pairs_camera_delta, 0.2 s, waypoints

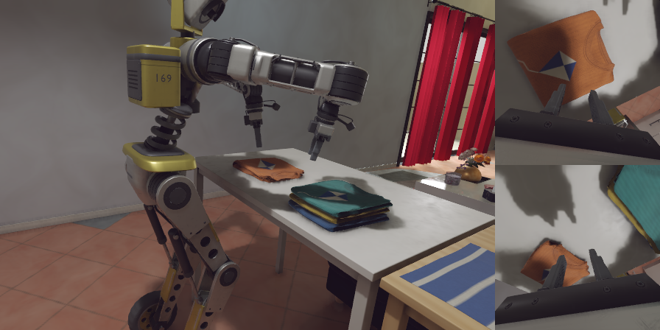R 228 -37 1097, -25 88 40, -6 39 -92, 44. L 45 -83 1218, 12 98 14, -4 15 -99, 44. Base. Camera 1130, 6 -96 -28

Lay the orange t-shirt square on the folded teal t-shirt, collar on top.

R: position x=-13 y=+4 z=-16 rotation rx=+1.3 ry=+6.2 rz=+0.7 | L: position x=+12 y=-5 z=+21 rotation rx=-2.1 ry=+5.4 rz=+2.6 | base forward=+0 left=+0 turn_left=+0.0
